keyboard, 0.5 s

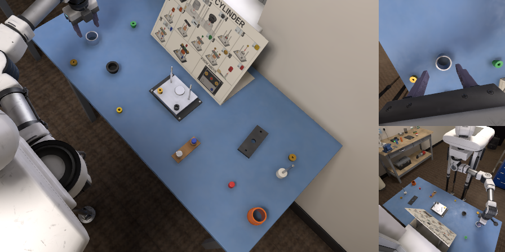R -309 942 782, 1 100 0, 73 -1 69, 66. Base. Camera 1021, 7 92 39, 100 -8 0

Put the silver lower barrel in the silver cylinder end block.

> a2 f9 w2 q1
